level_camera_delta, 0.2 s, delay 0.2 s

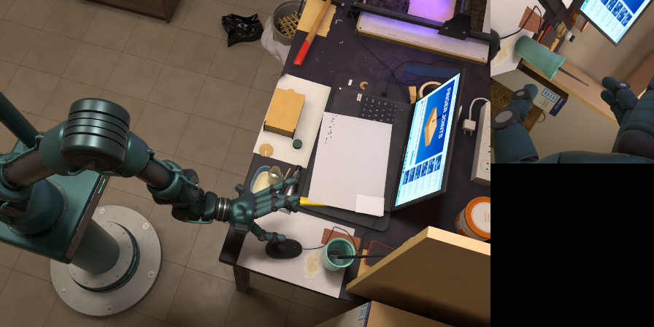R 96 1134 313, 97 20 -13, 23 -81 54, 89, tips 0 -58 145, 35 102 130, 12 48 147, -12 49 147, -35 102 130. Camera 1296, 0 92 38, 100 0 0

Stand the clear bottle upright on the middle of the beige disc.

R467519554577502488475t500514500i500500500m500488500r500488500l500500500
